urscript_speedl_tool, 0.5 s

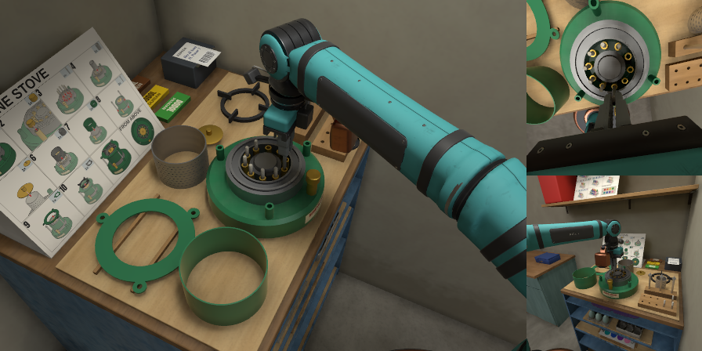R 45 650 639, 0 100 0, 44 0 90, 6. Camera 827, 0 75 66, 100 0 0

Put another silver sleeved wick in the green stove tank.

speedl(in_tool([-0.001, 0.001, 0.060, 0.00, 0.00, 0.00]), a=5)
rq_move(254)
